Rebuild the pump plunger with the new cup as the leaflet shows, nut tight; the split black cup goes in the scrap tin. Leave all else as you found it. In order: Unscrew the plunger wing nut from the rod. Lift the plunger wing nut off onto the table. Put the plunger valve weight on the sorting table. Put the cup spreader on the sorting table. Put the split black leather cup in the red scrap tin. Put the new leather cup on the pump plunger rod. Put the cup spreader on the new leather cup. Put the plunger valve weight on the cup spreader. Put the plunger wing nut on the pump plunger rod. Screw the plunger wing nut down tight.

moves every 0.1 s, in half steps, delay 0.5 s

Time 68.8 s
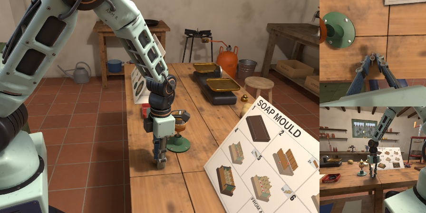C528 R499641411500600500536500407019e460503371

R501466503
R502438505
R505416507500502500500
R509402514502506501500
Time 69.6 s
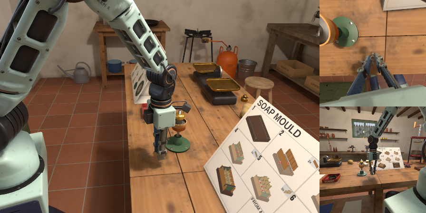C528 R500625412501600500535500406018e452498369

R533426550499510502500
R544456568499510502500
R552480578500510500500
R547500571500510500500
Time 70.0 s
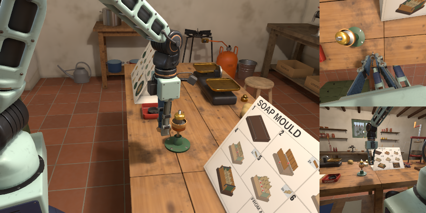C528 R504603418501600500528500404018e443493368

R535512554501508498500
R522522532
R509528514
R503526504
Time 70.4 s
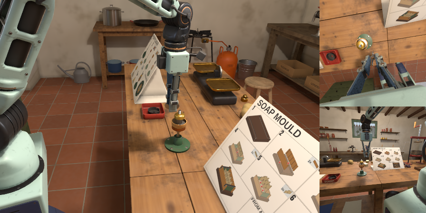C528 R513595433499600499521499402018e451498374

R502518501
R500508500
hold
hold
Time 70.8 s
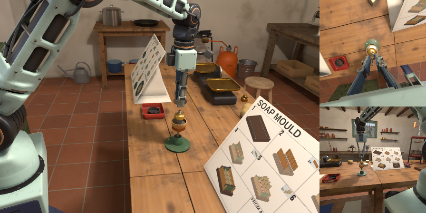C528 R517600439500600499518500402018e458503379

hold
hold
R500504500
R500508500
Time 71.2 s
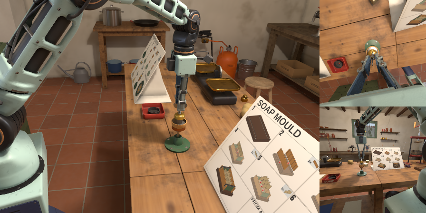C528 R517601439500600500518500402018e459504379

R500512500
R500512500
R500512500
R500510500
hold
R500506500
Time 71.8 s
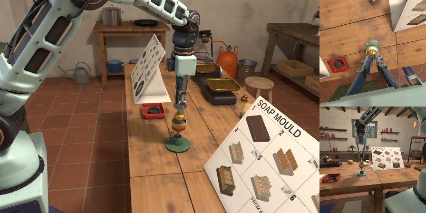C528 R517603439500600500518500402018e459504379

hold
hold
R500506500502538501500
R500506500502576501500
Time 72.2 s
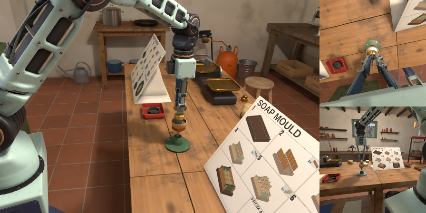C528 R517604439500600500518500402018e460504379

R500506500500596500500
R500506500499604502500
R501504498500606500500
R501504498500608500500
R501504498500606500500
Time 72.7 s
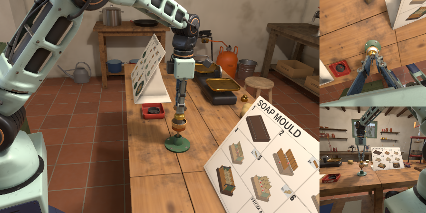C528 R517604439500600500491500400018e458504381

R499504497499608502500
R500504496499608502500
R500504496500606500500
R500504496499608502500
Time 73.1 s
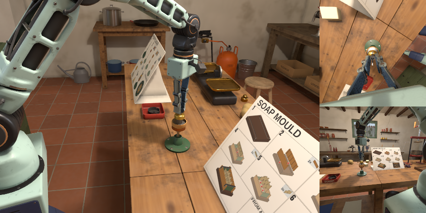C528 R517604439500600500423500436018e455502385

R500504496499610502500
R498504495499608502500
R498504495499606502500
R497504496499608502500
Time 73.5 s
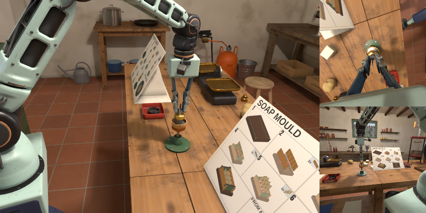C528 R517604439501600501400501509018e452502389

R497502496499600502500
R497496496499564502500
R497492496
R497490496
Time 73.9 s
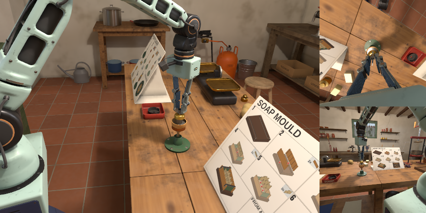C528 R518604439501600500438500578018e450501392

hold
hold
R497490496500502500520
hold
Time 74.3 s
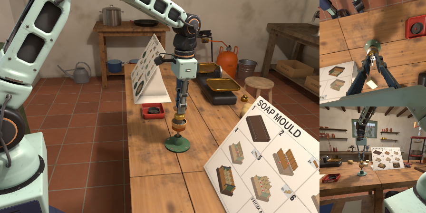C528 R518604439500600500481500598018e448501395

hold
hold
hold
hold
R499494502
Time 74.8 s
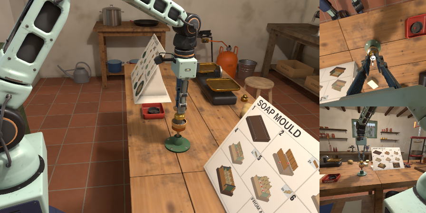C528 R517603438501600500482500598037e447501394

R499486502
R498478499500498500500
R499476493500494500500
R500478487500492500462
R499488479500494500500
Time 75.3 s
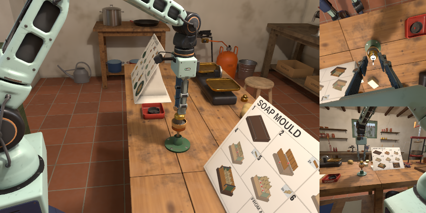C528 R517603438500600500482500598038e447501394

R493498474499494502500
R485502477499494502500
R477510488500492500500
R471526503500492500500
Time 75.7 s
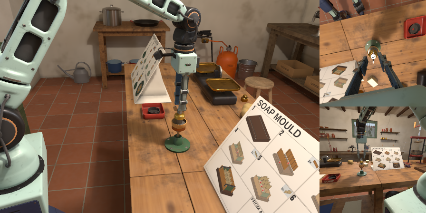C528 R517598437501600500478500598038e446499393

R472530524500494500500
R479522545500494500500
R498510557500492500500
R522504558500492500500
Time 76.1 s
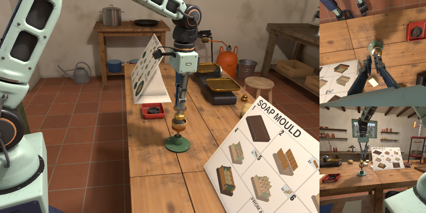C528 R514598433500600500473500596000e444497390

R545502539500494500500
R558500514500494500500
R560500488502492501500
R550502465503492499500
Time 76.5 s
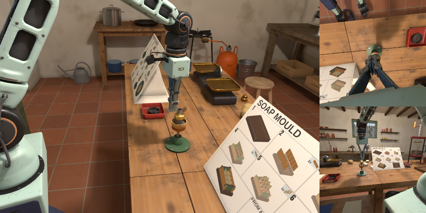C528 R510603441500600500468500595000e444499393

R528502445501494498500
R503500437501494498500
R476500442500492500500
R452500462498492499500
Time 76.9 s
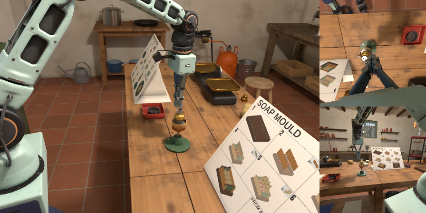C528 R520603446500600499464500593000e452505398

R440500485498492499500
R438500511500494500500
R453500539499494502500
R473500558499492502500
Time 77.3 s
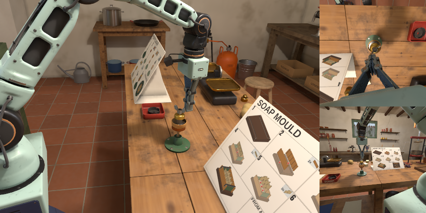C528 R523603433500600501458499591000e451502392

R498500562499492502500
R525500553500494500500
R548502538500492500500
R560502515500492500500
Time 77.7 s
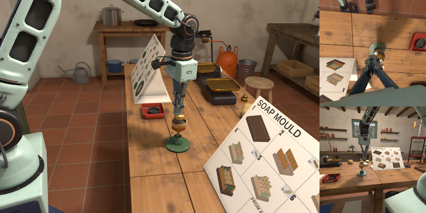C528 R511603434500600500454500589000e444497390

R560502488503494499500
R549500462503494499500
R527502444501492498500
R503500437499492497500
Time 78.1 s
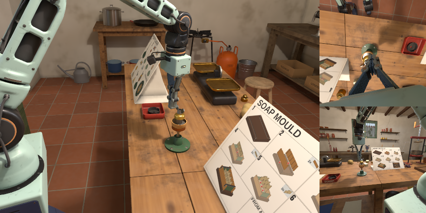C528 R513603445500600499450500586000e449503396

R474500446500494500500
R452500462500494500500
R440500485500492500500
R440498512499492502500
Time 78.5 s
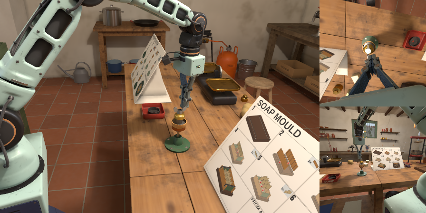C528 R524603441499600500445500584000e454505394

R453500539497492501500
R475502557497494501500
R500502561500494500500
R528502555502492501500
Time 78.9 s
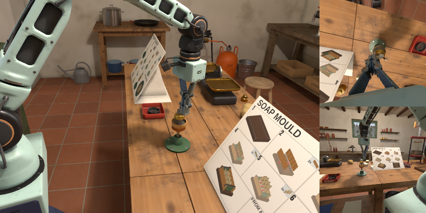C528 R516604431501600501440500580000e447498388

R549500536502492501500
R561500513500494500500
R558502483501494498500
R548502459501492498500
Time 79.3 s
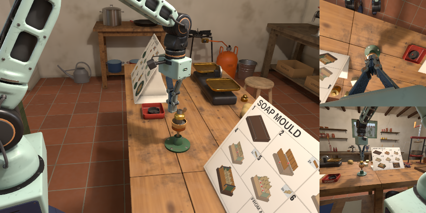C528 R510604441500600499436501577000e446499392

R527500444501492498500
R498500438500494500500
R471500447500494500500
R451500464500492500500
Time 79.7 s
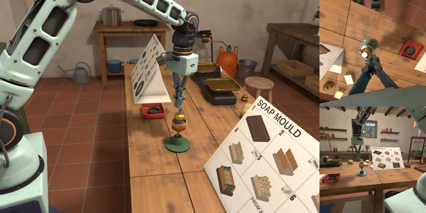C528 R521604445499600500432500573000e454506396

R441500488500492500500
R440500516499494502500
R455502540499494502500
R475500557499492502500
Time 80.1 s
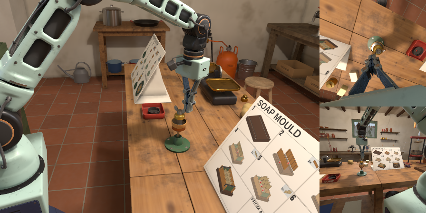C528 R522604433500600500428500570000e452502390

R502500562500492500500
R528502555500492500500
R543502538500494500500
R546500515502494501500
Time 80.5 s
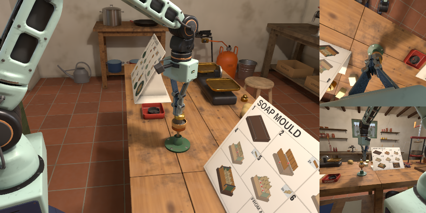C528 R512604433500600500425500566000e445498388

R532490499503492499500
R513474493501492498500
R497466485501494498500
R491476466500494500500
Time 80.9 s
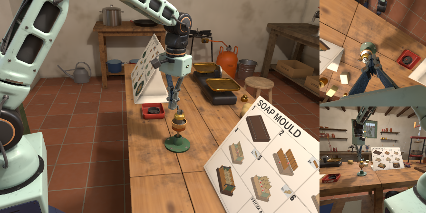C528 R515604446500600499421500562000e451503394

R491490460500494500540
R496500473500494500540
R497502489500496500540
R499502497500500500539
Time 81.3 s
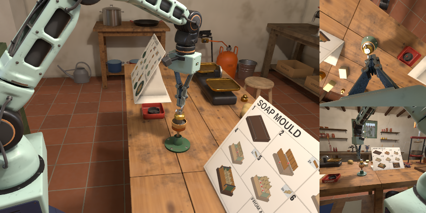C528 R519601446500600500418500558000e452503393

hold
hold
hold
hold
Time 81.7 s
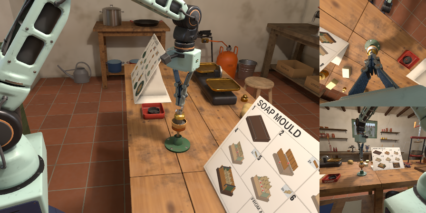C528 R517599439500600500416500554017e449500389

R501508498
R501518498
R502524501
R500526500
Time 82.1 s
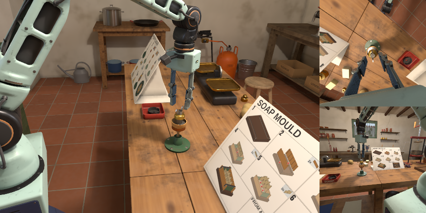C528 R517599439500600500416500554044e449500389

R500522500
R500516500500500500460
R500508500499500502460
R500502500500504500460
R500498500500534500465
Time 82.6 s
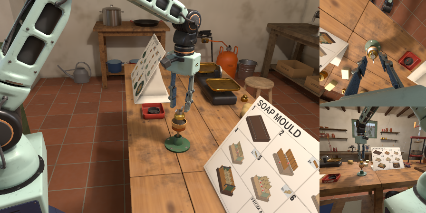C528 R517603439500600500416500554044e451501390

R500498500500566500500
R501498498500584500500
R501498498500590500500
R501498498500594500500
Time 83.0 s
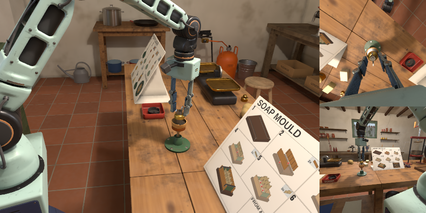C528 R517606439500600500417500555022e452502391

R501498498498596499500
R503498499498596499500
R504498497500594500500
R504498497500582500500
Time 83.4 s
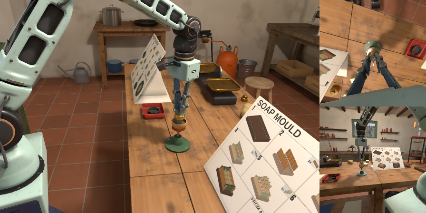C528 R517606439500600500453500588018e450502393

R502498496500570500500
R501500498498560499500
R501502498498552499500
R500502500499550502500e491502518
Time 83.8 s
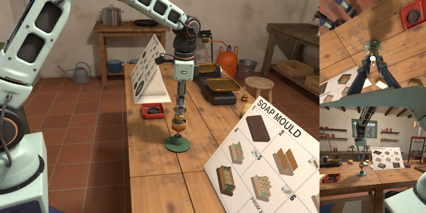C528 R517606439500600500531500595018e447502397

R500502500499550502500
R500504500500548500500
R500504500500548500500
R500504500500544500500
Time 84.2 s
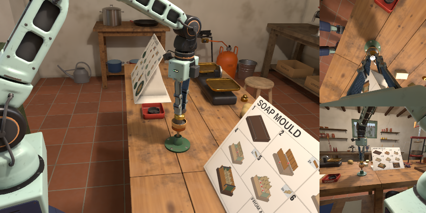C528 R518605438500600500566500575018e446502399

R500504500498534499500
R500504500498520499500
hold
R500504500501506498500
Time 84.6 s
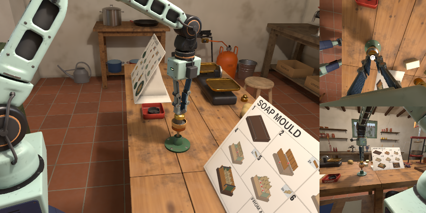C528 R518605438500600500590500543018e444502402

hold
hold
R500504500500506500532
hold
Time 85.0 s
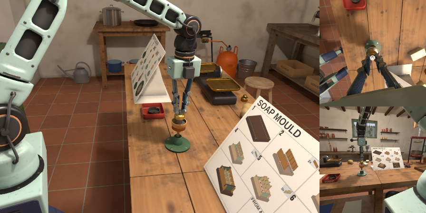C528 R518605438499600499595501530018e444503403

hold
hold
hold
hold
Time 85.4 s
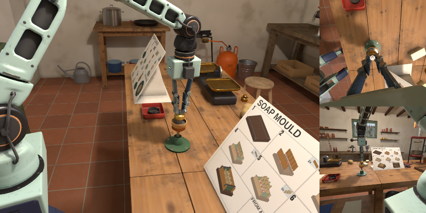C528 R518605438500600500595500530018e444503403

R500496500
R500484500
R500468500
R496440498
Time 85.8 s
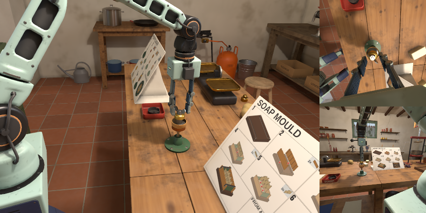C528 R518606438500600500596500528050e444503403

R492416494501498498500
R482408486509498487500
R472412481516500477530
R463418476519500472500
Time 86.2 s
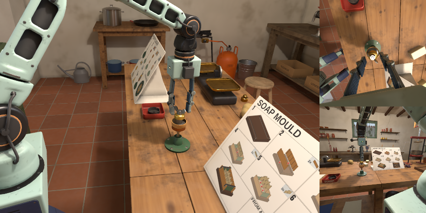C528 R518603438500600500596500528050e443502402

R464428477516500472500
R473448482512500481500
R484466487508500488500
R496486495
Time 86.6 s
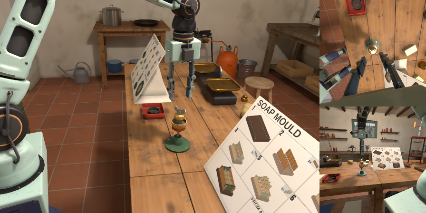C528 R515586437507600505596492528050e431492391

R498496499
hold
hold
R500500500
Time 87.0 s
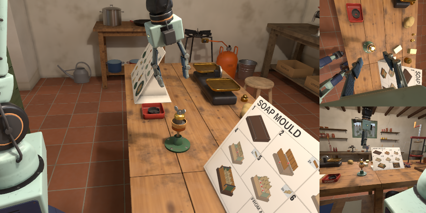C528 R508571432525596516592472526080e417486375

hold
hold
hold
hold
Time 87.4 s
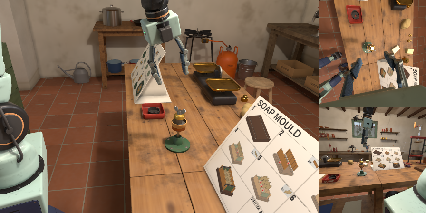C528 R508570432526595517592471526080e416486374

hold
hold
hold
hold
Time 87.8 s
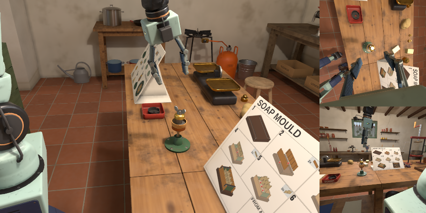C528 R508570432525595517592471526080e417486374

hold
hold
hold
hold
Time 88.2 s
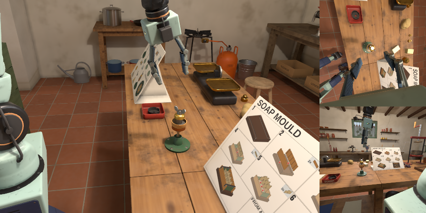C528 R508570432525595517592471526080e417486374

done
